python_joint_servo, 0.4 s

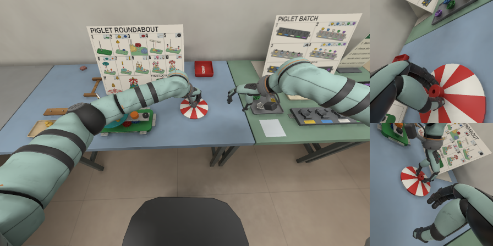R joints 61 73 -48 114 96 -65 27, 513 -197 121, 0 0 -100, 70 71 0, 51, tips 13 8 105, 20 71 105, 5 71 106. L joints 75 26 -62 78 68 -68 48, 594 -36 34, 0 0 -100, -79 61 0, 19, tips 13 -23 104, 20 -55 105, 5 -54 105. Torso joints 191. Base. Head 1 46. Camera 171 0 516, 54 1 -84, 2 -100 0
right.servo_j([1.066, 1.270, -0.832, 1.989, 1.680, -1.137, 0.467])
right.gripper.move(0.051)
right.move_thumb(0.013, 0.008, 0.105)
right.move_index(0.020, 0.071, 0.105)
right.move_middle(0.005, 0.071, 0.106)
left.servo_j([1.307, 0.456, -1.076, 1.363, 1.184, -1.180, 0.846])
left.gripper.move(0.019)
left.move_thumb(0.013, -0.023, 0.104)
left.move_index(0.020, -0.055, 0.105)
left.move_middle(0.005, -0.054, 0.105)
torso.move(0.191)
base.move(0.000, 0.000, 0.000)
head.move(0.017, 0.803)

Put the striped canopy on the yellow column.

right.servo_j([1.066, 1.270, -0.832, 1.991, 1.679, -1.138, 0.469])
right.gripper.move(0.050)
right.move_thumb(0.012, 0.008, 0.105)
right.move_index(0.020, 0.070, 0.105)
left.servo_j([1.334, 0.526, -1.059, 1.461, 1.240, -1.257, 0.916])
left.gripper.move(0.003)
left.move_thumb(0.014, -0.037, 0.101)
left.move_index(0.019, -0.048, 0.104)
left.move_middle(0.005, -0.049, 0.103)
